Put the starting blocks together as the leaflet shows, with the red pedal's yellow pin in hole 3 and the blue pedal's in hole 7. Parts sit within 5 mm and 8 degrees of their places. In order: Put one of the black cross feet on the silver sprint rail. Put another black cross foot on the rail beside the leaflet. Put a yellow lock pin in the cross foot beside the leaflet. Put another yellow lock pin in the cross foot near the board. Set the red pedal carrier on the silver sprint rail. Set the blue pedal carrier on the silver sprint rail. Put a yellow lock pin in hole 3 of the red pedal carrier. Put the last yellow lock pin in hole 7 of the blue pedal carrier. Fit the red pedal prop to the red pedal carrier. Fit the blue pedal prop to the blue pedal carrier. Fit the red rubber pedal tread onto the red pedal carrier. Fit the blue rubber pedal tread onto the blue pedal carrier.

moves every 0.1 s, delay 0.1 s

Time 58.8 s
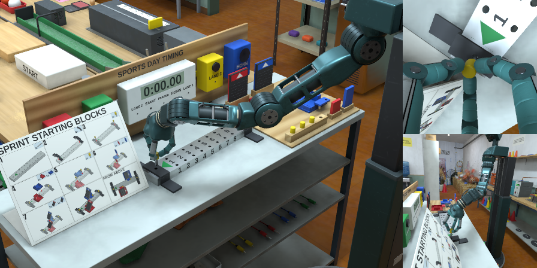C532 R461760635485597517570523432014t500484650i513507650m488507650e547711624

hold
hold
R500500500
R500500501499500500500
R500501501497500501500
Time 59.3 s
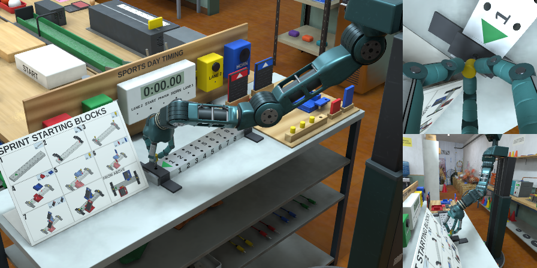C532 R461760635484597516570523432014t500484650i513507650m488507650e547711624

R501502502496500501500
hold
R500502500
R500505499
R500506500
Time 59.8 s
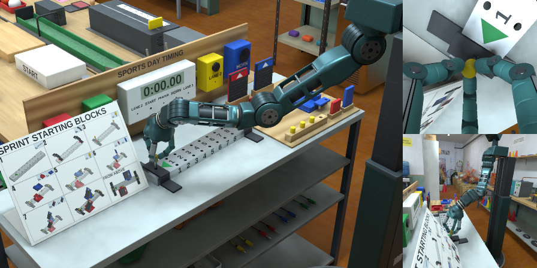C532 R461762635483598513569521431014t500484650i513507650m488507650e548712626

R501506501
R501507501
R501510501
R501511500
R500512500
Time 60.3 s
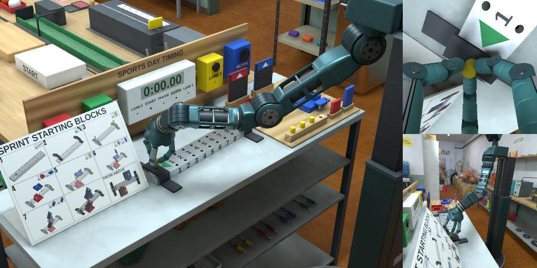C532 R461767635483598513569521431014t500484650i513507650m488507650e548713626

R500509500
hold
hold
Rt500508497i491494495m510494494
Rt500503499i497498498m504498498
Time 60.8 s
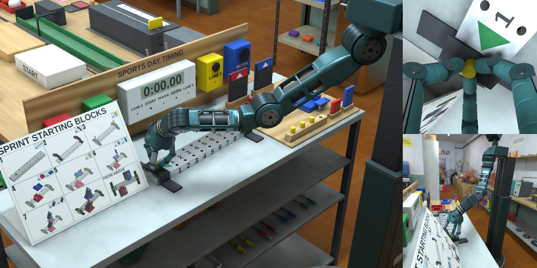C532 R461769635483598513569521431014t500484650i513507650m488507650e548713626

Rt500499500i501500500m499500500
Rt500499500
Rt500498500i501501500m499501500
Rt500498500i502501500m498501500
Rt500494500i506503500m493504500
Rt500492501i508505502m490506501
